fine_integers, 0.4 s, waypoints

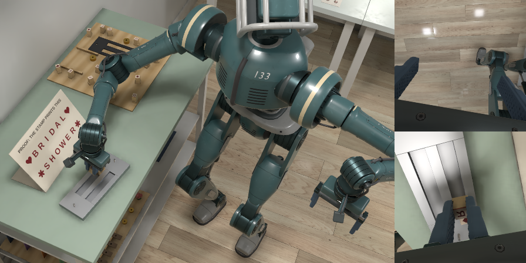R 517 -281 75, 1 -14 -99, 11 -98 14, 17. L 296 433 302, 0 0 -100, 0 -100 0, 110. Base. Camera 1044 499 1456, -50 -35 -79, -63 78 5
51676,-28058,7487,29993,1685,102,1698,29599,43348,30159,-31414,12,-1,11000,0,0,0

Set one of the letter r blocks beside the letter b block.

51634,-28084,5443,29992,1675,195,0,29584,43325,30174,-31419,10,0,11000,-6,0,1
